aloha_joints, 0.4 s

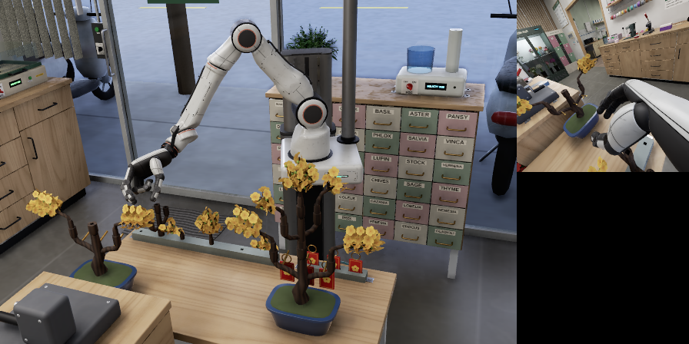R joints 81 31 118 -49 -49 109, 363 -575 217, 80 6 -60, 9 -100 2, 45, tips 21 34 176, 34 100 178, 9 99 178, -14 57 94, -30 56 85. Torso joints 574. Base. Camera 1921 -73 1033, -90 -6 -43, -4 100 -6
[1.409, 0.542, 2.052, -0.857, -0.851, 1.902, 0.33, 0.021, 0.034, 0.176, 0.034, 0.100, 0.178, 0.009, 0.099, 0.178, -0.014, 0.057, 0.094, -0.030, 0.056, 0.085, 0.574, 0.000, 0.000, 0.000]

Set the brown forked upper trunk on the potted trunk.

[1.522, 0.559, 2.268, -0.505, -1.001, 1.675, 0.32, 0.021, 0.034, 0.176, 0.034, 0.099, 0.178, 0.009, 0.099, 0.178, -0.014, 0.057, 0.094, -0.030, 0.056, 0.085, 0.574, 0.000, 0.000, 0.000]
